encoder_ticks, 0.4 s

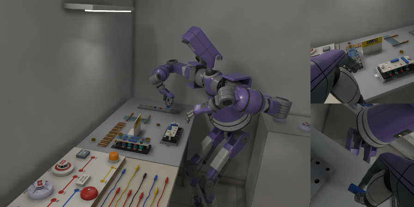R joints 118 93 -102 134 118 -87 -100, 226 -281 911, -1 -1 -100, -74 67 0, 2, tips 15 35 124, 16 59 126, 6 44 66, -10 41 57. L joints 115 96 -73 115 129 -73 -14, 361 297 1062, -27 -32 -91, -76 65 0, 96, tips 15 12 123, 21 -106 124, 4 -106 125, -13 -107 122. Torso joints 400. Base. Camera 1111 1274 1582, -42 -84 -35, -90 43 5
3395,3105,884,3574,3389,1057,912,2,15,35,124,16,59,126,6,44,66,-10,41,57,3357,3138,1215,3356,3520,1216,1894,96,15,12,123,21,-106,124,4,-106,125,-13,-107,122,400,0,0,2048

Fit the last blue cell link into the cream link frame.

3449,2807,874,3563,3437,1216,1138,0,16,45,121,18,48,122,6,45,62,-10,44,55,3357,3139,1216,3355,3521,1216,1894,96,15,12,123,21,-106,124,4,-106,125,-13,-107,122,400,0,0,2048
